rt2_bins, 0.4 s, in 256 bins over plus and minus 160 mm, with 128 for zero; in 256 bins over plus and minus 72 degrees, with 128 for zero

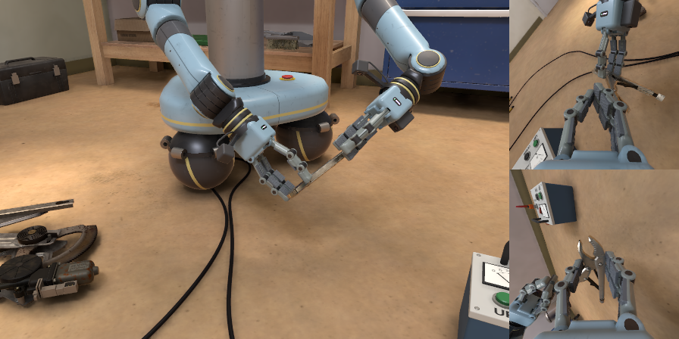R 511 -162 167, 61 42 -67, -57 -35 -74, 38. L 547 -84 233, -1 -86 -52, -79 32 -52, 0. Camera 1051 -584 502, -78 47 -41, 53 85 -2

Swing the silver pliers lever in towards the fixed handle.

0 127 129 129 132 130 132 184 113 138 118 125 129 127 254
